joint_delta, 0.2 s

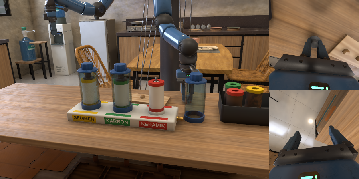R joints -7 35 79 0 -114 7, 620 -149 294, 0 0 -100, 0 100 0, 94. L joints 80 5 77 0 -81 163, 145 588 29, 0 0 -100, 89 -45 0, 23. Torso joints 830. Base. Camera 732 1419 409, -35 -88 -32, -92 39 -4

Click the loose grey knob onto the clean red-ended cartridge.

R500500499500500500500 L483503556500441507478 B500500500
